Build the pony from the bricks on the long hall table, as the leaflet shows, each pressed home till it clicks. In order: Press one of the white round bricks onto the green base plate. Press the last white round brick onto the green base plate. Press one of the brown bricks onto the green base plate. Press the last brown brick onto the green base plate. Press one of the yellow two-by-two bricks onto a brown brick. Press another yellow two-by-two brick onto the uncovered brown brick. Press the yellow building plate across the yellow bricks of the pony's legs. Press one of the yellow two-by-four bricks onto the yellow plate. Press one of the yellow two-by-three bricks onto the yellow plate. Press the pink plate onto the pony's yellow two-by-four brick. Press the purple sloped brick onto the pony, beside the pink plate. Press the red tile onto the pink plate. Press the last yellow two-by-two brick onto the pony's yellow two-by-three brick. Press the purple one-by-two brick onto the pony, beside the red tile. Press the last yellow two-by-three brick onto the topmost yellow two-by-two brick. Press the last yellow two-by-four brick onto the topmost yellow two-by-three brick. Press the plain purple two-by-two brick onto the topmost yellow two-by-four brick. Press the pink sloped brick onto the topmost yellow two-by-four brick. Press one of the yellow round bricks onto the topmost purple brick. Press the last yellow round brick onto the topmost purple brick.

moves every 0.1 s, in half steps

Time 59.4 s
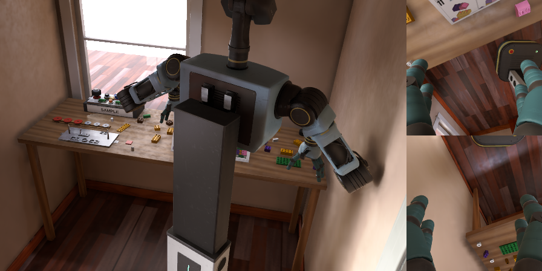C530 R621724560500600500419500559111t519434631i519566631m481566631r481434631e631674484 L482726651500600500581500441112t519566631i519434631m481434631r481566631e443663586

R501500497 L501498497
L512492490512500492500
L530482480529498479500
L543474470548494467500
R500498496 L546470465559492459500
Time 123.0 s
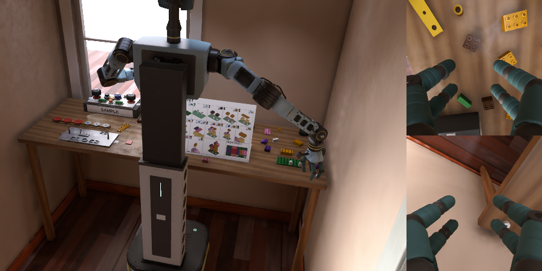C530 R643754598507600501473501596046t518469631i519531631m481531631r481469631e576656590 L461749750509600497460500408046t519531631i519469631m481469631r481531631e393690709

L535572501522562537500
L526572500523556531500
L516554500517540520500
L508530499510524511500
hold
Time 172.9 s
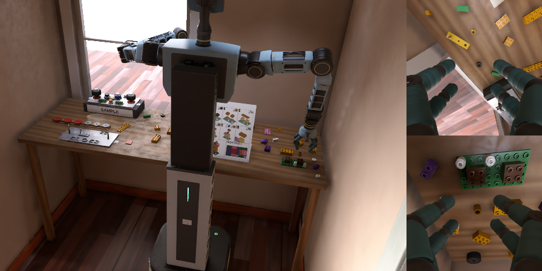C530 R650753658503598517404498530047t518469631i519532631m481530631r481469631e636627622 L482699753499600500425500434047t519531631i519468631m481469631r481531631e417660717

R506364513504536499500
R506364513504538499500
R508364513504538499500
R508362515504540497500
R510362515504540497500
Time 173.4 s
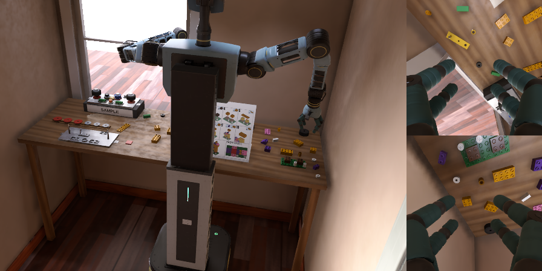C530 R652727660508598518414498551047t518469631i519532631m481531631r481469631e624607614 L482699753499600500425500434047t519531631i519468631m481469631r481531631e417660717

R512364516504542497500
R513364518504544497500
R515364520504544497500e438462464
R517366524504544497500e449486455
R524370531504546497500e473512453
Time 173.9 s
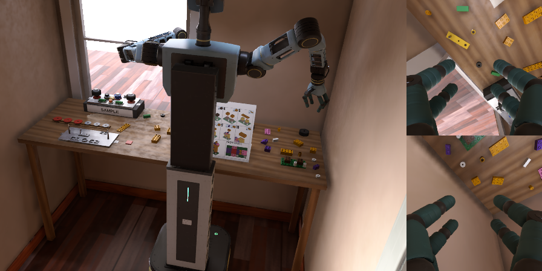C530 R655697665517597516435499576047t518469631i519532631m481531631r481469631e610597607 L482699753500600500425500434047t519531631i519468631m481469631r481531631e417660717

R533378538503546495500e499530462
R543428545501548496500e539548487
R548500552501548496500e568550523
R545566550501546496500
R538606543501546494500
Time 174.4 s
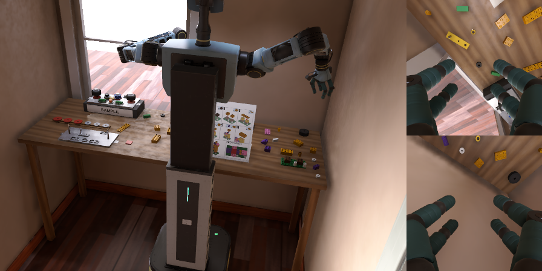C530 R663687674524597510463499593047t518469631i519532631m481531631r481469631e617604606 L482699753500600500425500434047t519531631i519468631m481469631r481531631e417660717

R527624535501546494500
R518632526501546494500
R513634520503544494500
R512636516501542494500
R512636516501540494500
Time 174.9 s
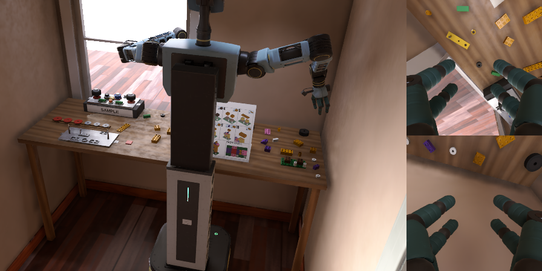C530 R668710680529596503491500600047t518469631i519532631m481531631r481469631e631616620 L482699753500600500425500434047t519531631i519468631m481469631r481531631e417660717

R512638516499540494500
R512638514499540494500
R510638513499538494500
R508636511499536494500
R506636511499532494500
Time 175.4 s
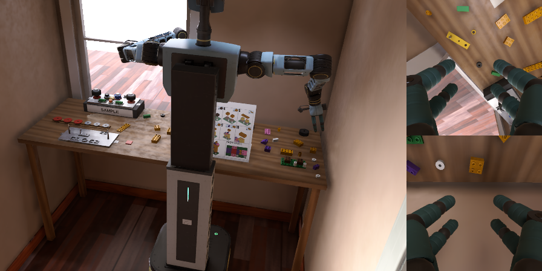C530 R672741683531595493521500598047t518469631i519532631m481531631r481469631e639640630 L483699753500600500425500434047t519531631i519468631m481469631r481531631e417660717

R505624509499528494500
R503606508499522496500
R501574504499516496500
R498542502
hold
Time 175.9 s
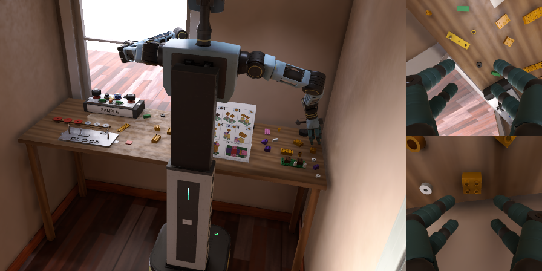C530 R673760685532594487536500593047t518469631i519532631m481531631r481469631e637660636 L483699753500600500425500434047t519531631i519468631m481469631r481531631e417660717

hold
hold
hold
R499516492502498500500t500502500i500499500m500498500r500502500
R502534488502496500500t500506499i500492499m500492499r500508499
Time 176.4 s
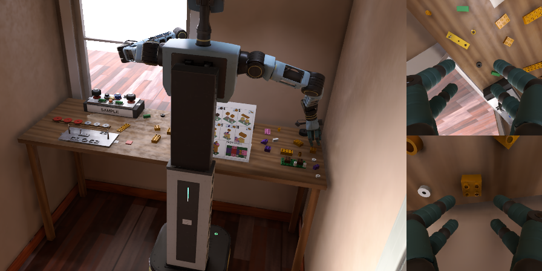C530 R673763685532594488536500593045t518470631i519531631m481530631r481470631e637661636 L482699753500600500425500434047t519531631i519468631m481469631r481531631e417660717

R506546485t500502500i500498500m500498500r500502500
R510548486500498500500i500499500
R511542490
R509532493
R505520495m500501500r500499500
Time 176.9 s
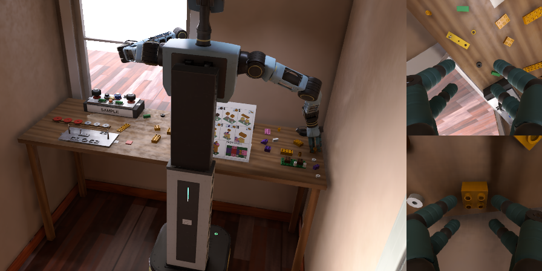C530 R676772683532594488535500594041t518471631i519529631m481528631r481472631e635667638 L482699753500600500425500434047t519531631i519468631m481469631r481531631e417660717

R502512498
R502504498
hold
hold
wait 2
Rt500513500i500489500m500488500r500512500
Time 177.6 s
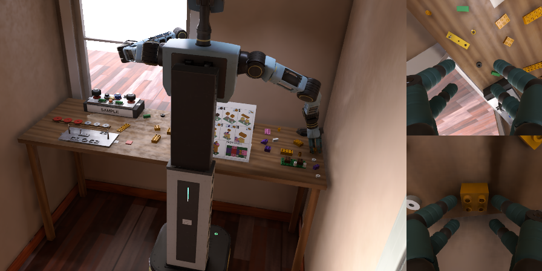C530 R676773683532594488535500594041t518471631i519529631m481529631r481471631e634669639 L482699753500600500425500434047t519531631i519468631m481469631r481531631e417660717

hold
Rt500512499i500489500m500488500r500512500
Rt500501499i500501500m500494500r500505500
Rt500508497i500490497m500492497r500507497
Rt500520492i500472488m500477488r500523489
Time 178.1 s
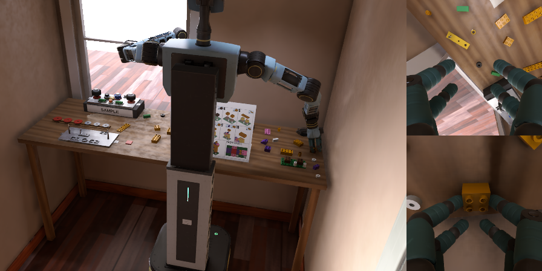C530 R676773683532594488535500594027t518481631i519524631m481513630r481486630e634669639 L482699753500600500425500434047t519531631i519468631m481469631r481531631e417660717

Rt500529485i500457476m500465477r500535477
Rt500531483i500454471m500468476r500533476
Rt500529485i500455472m500474481r500527481
Ri500456474m500475482r500526482
Rt501528486r500525482
hold
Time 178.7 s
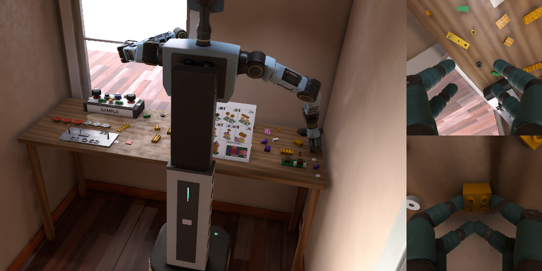C530 R676773683532594488535500594024t519483630i519524631m481505626r481495626e634669639 L482699753500600500425500434047t519531631i519468631m481469631r481531631e417660717

hold
R498478498t500527487i500457475m500476483r500524483
R495460495500504500500
R481442476500518500500m500476484
R465434452500536500500
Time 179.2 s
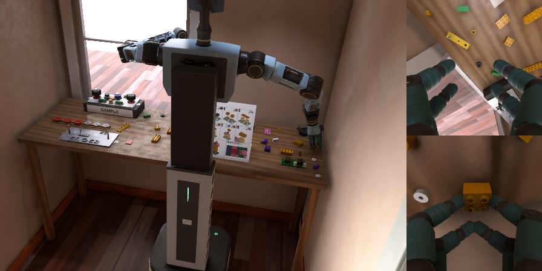C530 R675767681532594487540500592024t519483630i519524631m481505626r481495626e636664637 L482699753499600500425500434047t519531631i519468631m481469631r481531631e417660717

R447436427500554500500
R435444406500570500500t499526487r500524484
R427456397500580500500
R423464394498586502500
R417470398498590502500
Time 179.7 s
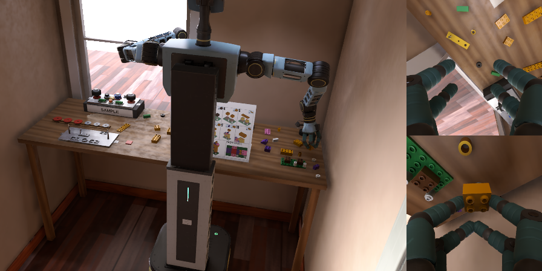C530 R661757662522594474579499562024t518483630i519524631m481505626r481495626e639647631 L482699753499600500425500434047t519531631i519468631m481469631r481531631e417660717

R412476403498592502500
R401482415498592502500
R390490432498590502500
R380506468498586500500
R383522500498578500500
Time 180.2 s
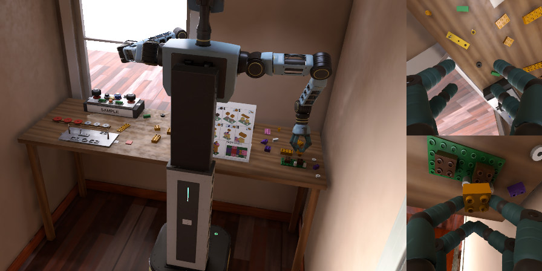C530 R643755649504594467600500510024t518483630i519524631m481505626r481495626e638637629 L482699753499600500425500434047t519531631i519468631m481469631r481531631e417660717

R405544515498560500500
R435554515500542502500
R465544509500524502500
R482526502t501525488m500477484r500524484
hold
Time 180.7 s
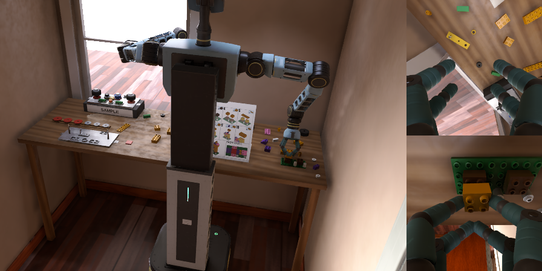C530 R629764652493594467598500480024t518483630i519524631m481505626r481495626e639647630 L483699753500600500425500434047t519531631i519468631m481469631r481531631e417660717

R496502499
hold
hold
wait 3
R498502500497498496500
R496506503495494493500
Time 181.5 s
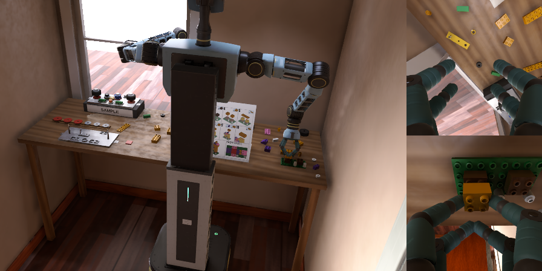C530 R629764652493594467598500480024t519483630i519524631m481505626r481495626e639647630 L482699753500600500425500434047t519531631i519468631m481469631r481531631e417660717

R496508503495494493500
R496506501
R497506496
R497506494
R497510494
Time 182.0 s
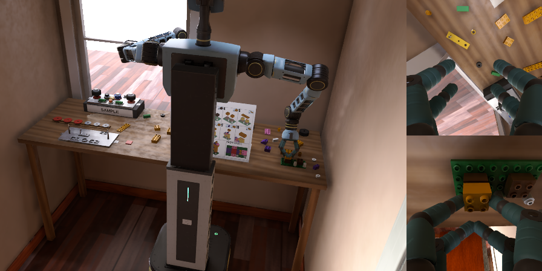C530 R629766652497593464598496483024t519483630i519524631m481505626r481495626e638650630 L482699753500600500425500434047t519531631i519468631m481469631r481531631e417660717

R497514496
R498516498
R498518498
R500516498
Rt500525489i501457474
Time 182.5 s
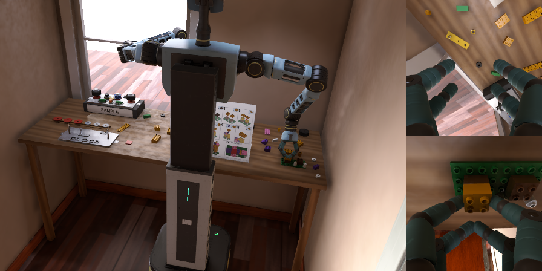C530 R629767652498593464598496482024t519483630i519524631m481505626r481495626e638652630 L482699753500600500425500434047t519531631i519468631m481469631r481531631e417660717

Rt500527486i500457476m500476483r500524483
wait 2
R500510498t500514495i500476492m500487493r500513493
R500508498t500499500i500499500m500501500r500500501
R500506498t500497500i500502500m500502500r500498500
R500502498t500496500i500503500m500504500r500496500
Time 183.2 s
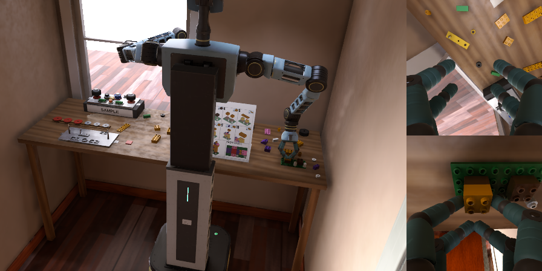C530 R629768652498593465598496483028t518481630i519526631m481507627r481493627e638652630 L482699753500600500425500434047t519531631i519468631m481469631r481531631e417660717

R499496496t500490501i500509500m500515502r500485502
R498488498t500486500i500511499m500519503r500481503
R496470499t500491500i500506499m500518503r500482503
R495450507500498500500t500496500i500499500m500512502r500488502
R487442534498486500500m500507501r500493501
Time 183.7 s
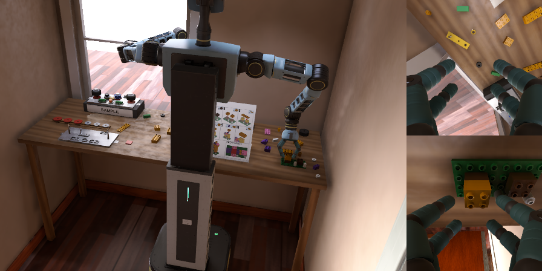C530 R629764652497593464598496483049t518469630i519534631m481526630r481473630e638649630 L482699753500600500425500434047t519531631i519468631m481469631r481531631e417660717

R475442568496472501500m500504501r500496501
R465452600496458501500m500503501
R462460616496450501500
R461470627496444501500r500499500
R459476629494440501500
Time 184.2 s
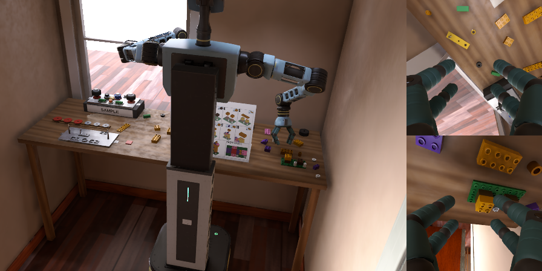C530 R623755671507592462599497511047t518468631i519532631m481531631r481470631e638657634 L482699753499600500425500434047t519531631i519468631m481469631r481531631e417660717

R458480631494438499500
R455482629496434499500
R453484630495432497500
R453486628495428497500e451564600
R449488628495426497500e448550604
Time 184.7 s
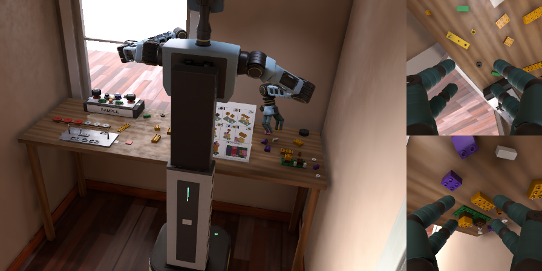C530 R615751697524591466584498554047t518469631i519531631m481531631r481469631e630676650 L482699753499600500425500434047t519531631i519468631m481469631r481531631e417660717

R447490626495426497500e446536604
R445490625495426495500
R442492623497424494500
R436494620497424494500
R431498617499424496500
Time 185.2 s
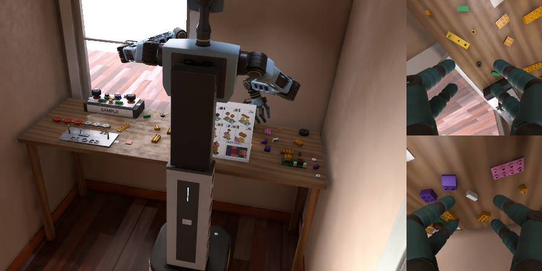C530 R604749724542589480545499589047t518469631i519531631m481531631r481469631e618682670 L482699753499600500425500434047t519531631i519468631m481469631r481531631e417660717

R425500611499426496500
R418504604499428494500
R408506595499428494500
R399512587501430494500
R389518576501434496500
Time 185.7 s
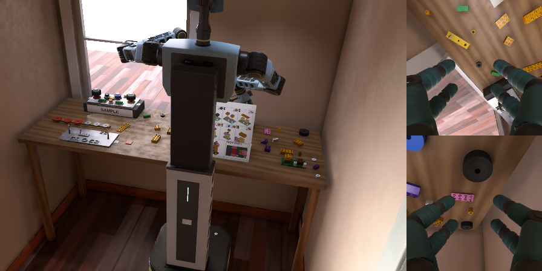C530 R587750746550587502496500600047t518469631i519531631m481531631r481469631e603682685 L482699753500600500425500434047t519531631i519468631m481469631r481531631e417660717

R383524563501436496500e419500545
R382534549502440498500
R384544538502446498500
R405552531502454498500
R429554524502464500500
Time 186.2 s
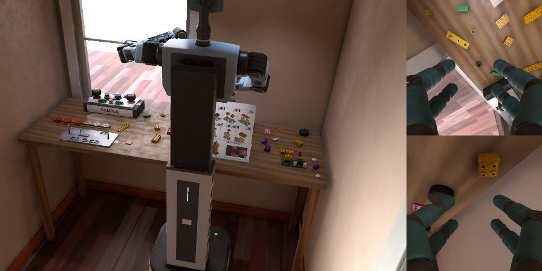C530 R564757758548585522458501591047t518469631i519531631m481531631r481469631e586684692 L482699753500600500425500434047t519531631i519468631m481469631r481531631e417660717

R458540516
R480524505502488502500
R494510499
hold
hold
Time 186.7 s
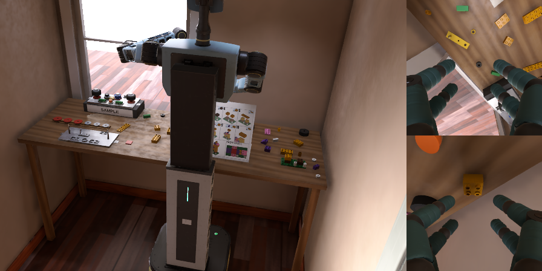C530 R559762760546584527449501586047t518469631i519531631m481531631r481469631e580685692 L482699753500600500425500434047t519531631i519468631m481469631r481531631e417660717

hold
hold
R502500498
R504500497
hold
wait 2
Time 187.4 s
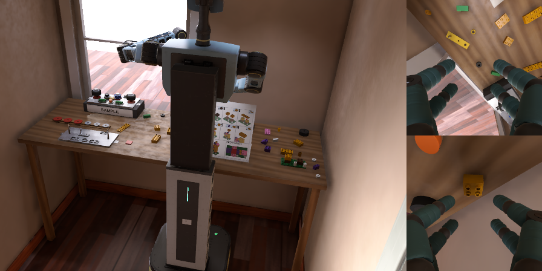C530 R559762760546585527449500586047t518469631i519531631m481531631r481469631e581685692 L482699753500600500425500434047t519531631i519468631m481469631r481531631e417660717

R510514499500504500500i500499500m500499500r500501500
R518528501500508500500t500505500i500492499m500492499r500508499
R525540505500508500500t500502500i500498500m500498500r500502500
R525542509t500507499i500489498m500490498r500510498
R523536507t500499500i500502500m500502500r500498500
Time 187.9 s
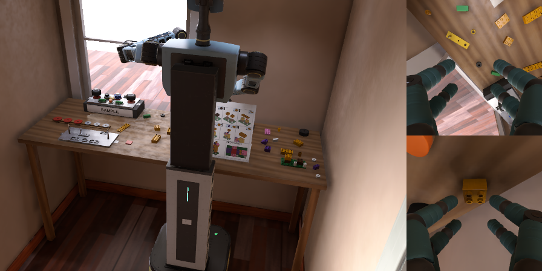C530 R563769761547585525452501588035t518473630i519525631m481525630r481475630e577686692 L482699753500600500425500434047t519531631i519468631m481469631r481531631e417660717

R519528505
R512518502t500497501
R508512501
Ri500501500
hold
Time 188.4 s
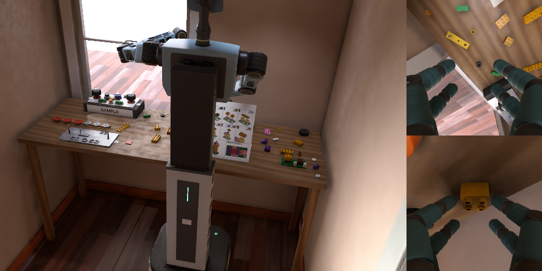C530 R564772762547585525452500588042t518470631i519529631m481528631r481472631e573687692 L482699753500600500425500434047t519531631i519468631m481469631r481531631e417660717

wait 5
R504496497
hold
hold
hold
hold
R499498496t500512500i500488500m500489500r500511500
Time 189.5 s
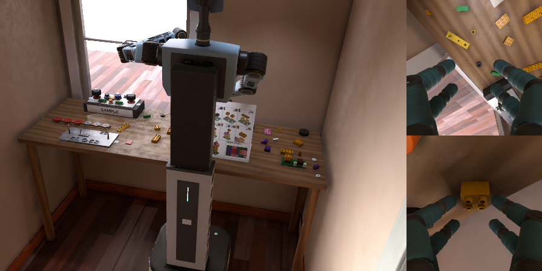C530 R565772762547585525452500588042t518470631i519529631m481528631r481471631e573687692 L482699753500600500425500434047t519531631i519468631m481469631r481531631e417660717

R497498496
Rt500503499i500495499m500495499r500505499
Rt500512495i500480493m500481493r500519493
Rt500524489i500464481m500467482r500533482
Rt500531484i500456472m500461474r500539474
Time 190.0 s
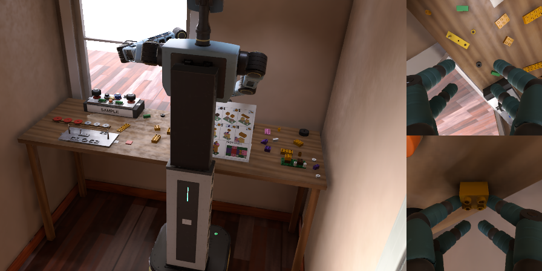C530 R564772762547585525452500588025t518479630i519521631m481506625r481493625e573687692 L482699753500600500425500434047t519531631i519468631m481469631r481531631e417660717

Rm500473481r500526481
Rt500530485i500456472r500525483
Rt500529486i500457472m500476483
Ri500457473m500476484r500524484
R502488498t500528487i500458474m500477484r500523484
R502468498t500527488i500459475m500477485r500523485
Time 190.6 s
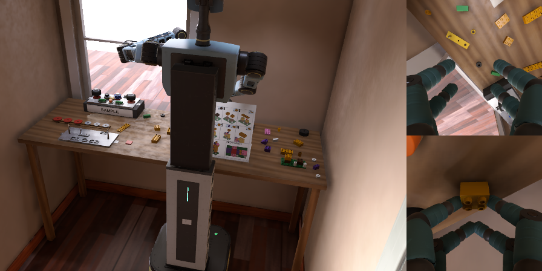C530 R564771762547585525452501588024t518480630i519521631m481505625r481495625e573686692 L482699753500600500425500434047t519531631i519468631m481469631r481531631e417660717

R502442498i500459476m500478486r500522486
R502416498t501526488i500460476r500521486e562476508
R503402495t501526489i500460477m500479486r500521486e562470512
R503402495t500525489i500461478r500521487
R503420495
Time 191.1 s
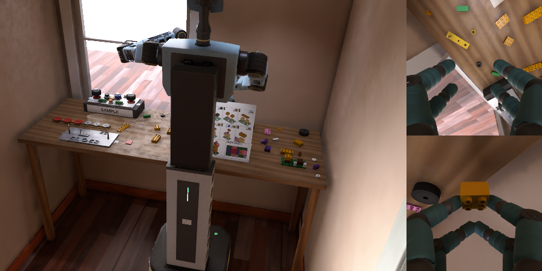C530 R564756762547585526452500588024t519480630i519521631m481505626r481495626e585682693 L482699753500600500425500434047t519531631i519468631m481469631r481531631e417660717

R502450498m500480487r500520487
hold
hold
Rt501524490i500462479m500480488r500519488
hold
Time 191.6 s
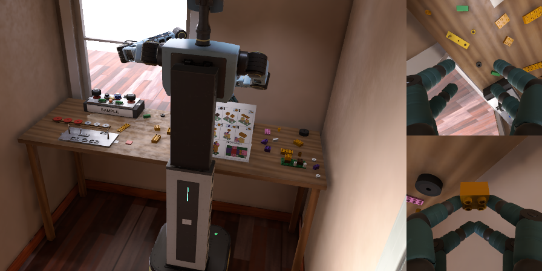C530 R564750762547585525452500588025t519480630i519521631m481505626r481495626e588681694 L482699753500600500425500434047t519531631i519468631m481469631r481531631e417660717

Rt500524490m500481488 B500500499
B499498493
B498496482
B496493468
B494490456
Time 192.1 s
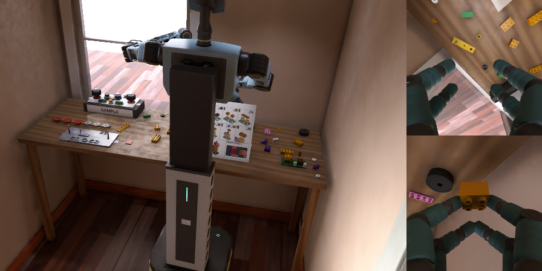C530 R575750757549585522458501591025t518480630i519521631m481505626r481495626e592681688 L492699754500600500420500440047t519531631i519468631m481469631r481531631e423660720

B493488445
Rt500523491i500463480r500518489 B492486437
B491485431
B490484427
B490484425
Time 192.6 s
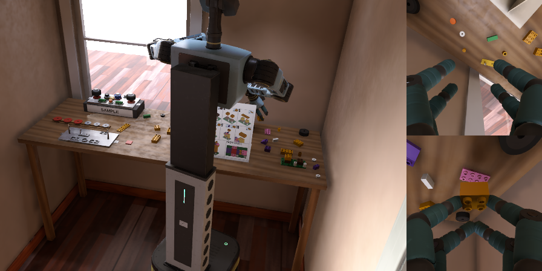C530 R611750729553585509483500598025t518480630i519521631m481505626r481495626e609681660 L530699747500600500408500462047t519531631i519468631m481469631r481531631e452660732

Ri500464480m500482489 B490484427
B490484431
B491486436
Rt500522491i500465481m500483490r500517490 B493488444
B495490455
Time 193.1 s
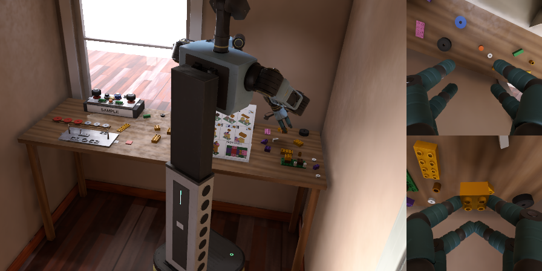C530 R637750695553585496507500600025t518480630i519521631m481505626r481495626e619681627 L563699732499600500401500485047t519531631i519468631m481469631r481531631e486660736

B496492467
B497496480
B499499492
hold
hold
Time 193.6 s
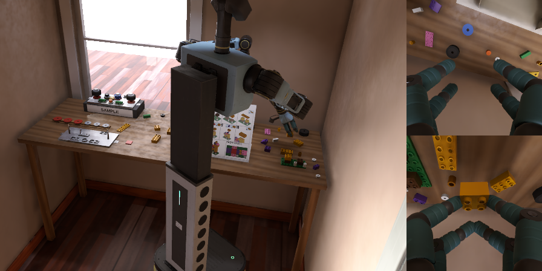C530 R641750688553585493512500599025t518480630i519521631m481505626r481495626e620681618 L569699728500600500400500490047t519531631i519468631m481469631r481531631e495660736

hold
hold
hold
hold
hold
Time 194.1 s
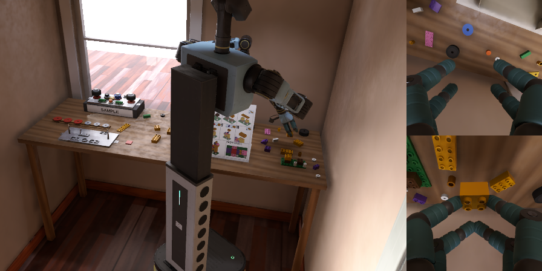C530 R641750688553585493512500599025t518480630i519521631m481505626r481495626e620681619 L569699728500600500400500490047t519531631i519468631m481469631r481531631e494660736

hold
R503502480t501525489i500460476m500479486r500521486
R510502458500502500500t501530486i500455469m500473480r500527480
R518502426500504500500t500531485i500454468m500472479r500528479
R524500403500506500500
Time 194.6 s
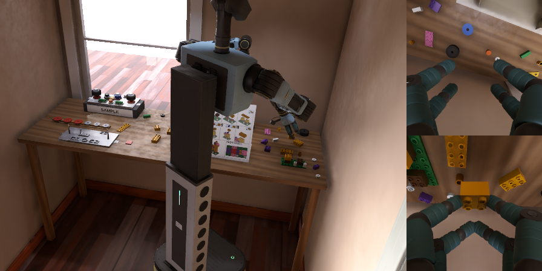C530 R642751683553585493513500599024t519480630i519521631m481505626r481495626e623681614 L569699729500600500400500490047t519531631i519468631m481469631r481531631e494660736

R529500382500508500500
R532504371500510500500
R531520369500510500500
R529540379500510500500e521496409
R520560410
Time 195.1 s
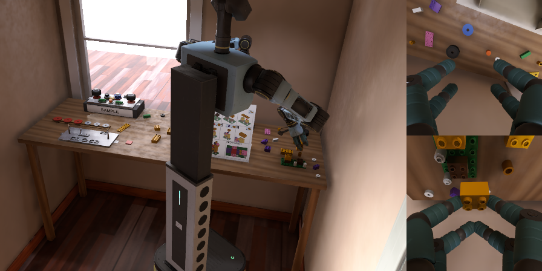C530 R649755656552585490519499598024t518480630i519521631m481505626r481495626e631681592 L569699728500600500400500490047t519531631i519468631m481469631r481531631e494660736

R512568445
R504552475
hold
R499510496
hold
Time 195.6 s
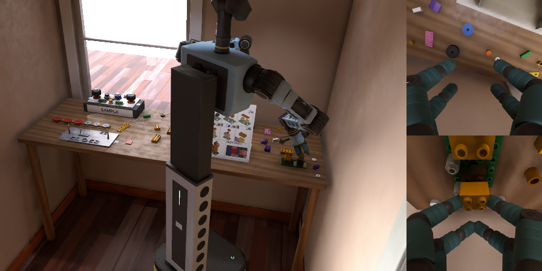C530 R650763651552585489520500598024t518480630i519521631m481505626r481495626e630683589 L569699728500600500400500490047t519531631i519468631m481469631r481531631e495660736

hold
hold
Ri500454467
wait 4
R497498500
hold
R499500501
hold
hold
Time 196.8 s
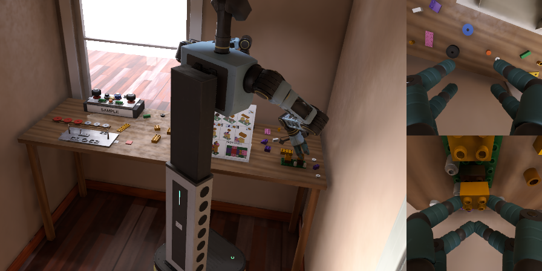C530 R650763652552585489520500598024t518480630i519521631m481505626r481495626e630683589 L569699728500600500400500490047t519531631i519468631m481469631r481531631e494660736

R499498499
hold
R497500497
R495504494503500500500
R495506494504498499500
R497506494
R500506494
